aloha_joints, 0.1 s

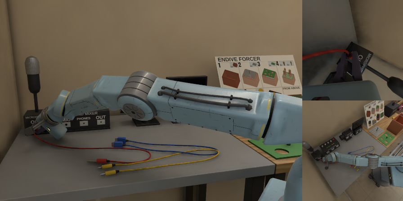R joints -14 81 -38 36 78 23 8, 937 71 42, 84 11 -53, 42 48 77, 12. Torso joints 453. Camera 63 598 372, 56 -79 -24, -82 -58 0
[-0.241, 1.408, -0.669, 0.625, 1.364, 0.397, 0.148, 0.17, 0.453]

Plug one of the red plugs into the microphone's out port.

[-0.193, 1.476, -0.772, 0.471, 1.268, 0.454, 0.322, 0.00, 0.453]
